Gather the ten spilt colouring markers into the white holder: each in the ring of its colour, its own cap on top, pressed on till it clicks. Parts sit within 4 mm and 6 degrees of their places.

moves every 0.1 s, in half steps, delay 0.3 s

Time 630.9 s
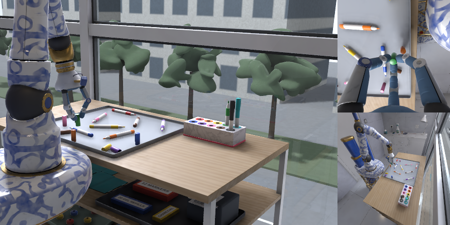C515 R428585576518598497405517472011t500485646i511507646m490506646e418473513

R635456512501500498500
R640460513
R638464512
R640468513
R640472513
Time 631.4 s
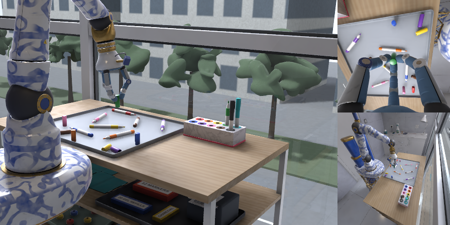C515 R462570578518598497405516472010t500485646i511507646m490506646e423473511

R643476515501500498500
R643480515
R643484515
R643488515
R642496514
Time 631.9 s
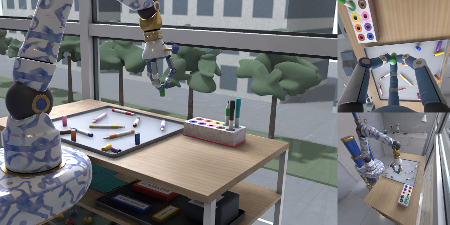C515 R500562581517598497405516472010t500485646i511507646m490506646e438479522

R639502515
R620512514
R597520513
R561526509
R530526505
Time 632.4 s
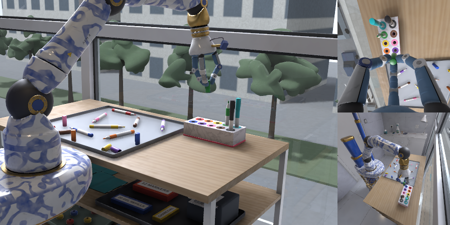C515 R537559584517599498405516472010t500485646i511507646m490506646e463496534

R509516504t499508496i490492494m508496496
Rt499507497i492493495m506497497
hold
Rm506497497
Rt499507497
